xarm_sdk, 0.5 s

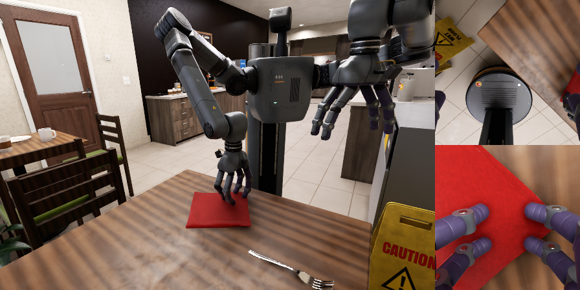R 422 -330 770, 0 0 -100, -53 85 0, 39, tips 22 -30 176, 22 29 176, -22 30 176, -22 -30 176. L 614 -60 1043, 0 0 -100, 0 -100 0, 151, tips 22 88 176, 22 -88 176, -22 -88 176, -22 88 176. Camera 1090 -485 1194, -94 14 -32, 16 99 -4
right.set_servo_cartesian([422.1, -330.5, 769.5, -179.8, 0.0, -147.7])
right.set_gripper_position(221)
right.move_thumb(22.1, -29.5, 175.8)
right.move_index(22.1, 29.0, 175.8)
right.move_middle(-22.1, 29.5, 175.7)
right.move_ring(-22.1, -29.7, 175.8)
left.set_servo_cartesian([613.5, -59.7, 1042.9, 180.0, -0.1, 0.0])
left.set_gripper_position(850)
left.move_thumb(22.1, 87.6, 175.9)
left.move_index(22.1, -87.6, 175.9)
left.move_middle(-22.1, -87.6, 175.9)
left.move_ring(-22.1, 87.7, 175.9)

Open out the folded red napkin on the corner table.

right.set_servo_cartesian([448.8, -298.7, 767.5, -180.0, 0.2, -178.0])
right.set_gripper_position(239)
right.move_thumb(22.1, -29.2, 176.6)
right.move_index(22.1, 32.1, 176.0)
right.move_middle(-22.1, 30.9, 175.9)
right.move_ring(-22.1, -30.0, 176.3)
left.set_servo_cartesian([614.0, -60.4, 1042.7, 180.0, 0.0, 0.0])
